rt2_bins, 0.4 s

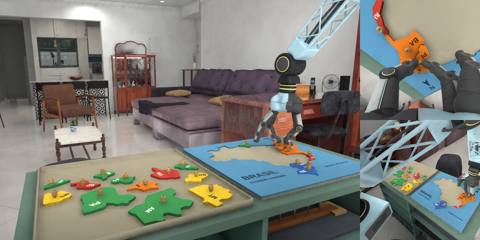R 615 -445 51, 3 2 -100, 87 50 4, 6, tips 0 -15 176, 30 94 176, 0 14 177, -30 94 177. Base. Camera 102 550 326, 73 -66 -19, -67 -74 -1

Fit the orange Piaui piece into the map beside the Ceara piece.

0 128 129 121 127 132 128 255 128 128 128 128 128 128 128 128 128 128 128 128 128 128 128
